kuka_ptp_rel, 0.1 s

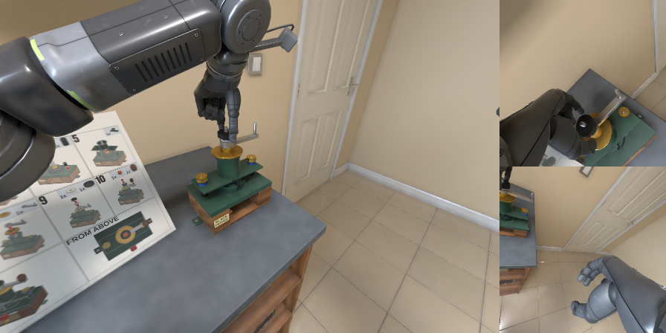R joints 159 62 -84 99 -78 110 -140, 403 -323 303, 0 0 -100, 100 1 0, 36, tips 15 21 124, 23 72 125, 6 72 126, -10 40 66, -21 39 60. L joints 135 9 -86 65 77 -105 77, 613 50 221, 0 0 -100, -89 -46 0, 34, tips 15 -13 124, 15 -80 125, 6 -44 74, -10 -40 66, -22 -39 59. Torso joints 133. Base. Head 0 17. Camera 216 -3 367, 86 0 -52, 0 -100 0

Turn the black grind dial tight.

R: GRIP(35.4)
L: GRIP(32.8)
L: SET_thumb({thumb_x -0.1, thumb_y -2.5, thumb_z 0.0})
L: SET_index({index_x 0.0, index_y 2.0, index_z 0.0})
